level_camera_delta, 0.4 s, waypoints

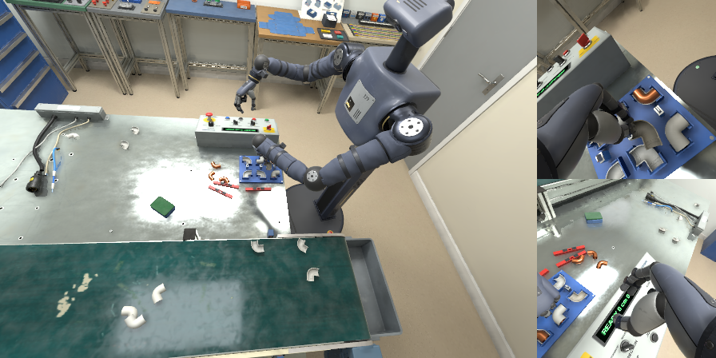R -14 759 925, 21 93 -32, -95 11 -30, 40, tips 15 19 124, 24 74 125, 6 74 125, -10 40 66, -22 39 59. L 104 938 745, 11 98 -19, -12 -18 -98, 0, tips 15 -39 125, 17 -53 126, 6 -44 71, -10 -40 63, -21 -39 57. Base. Camera 1011, 11 83 55, 99 -13 0

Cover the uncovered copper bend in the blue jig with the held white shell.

R507507417448507454501t500500500i500500500m500500500r500500500l500499499 L481483476502441466500t500496499i500503499m500500500r500500500l500500500 B500500500
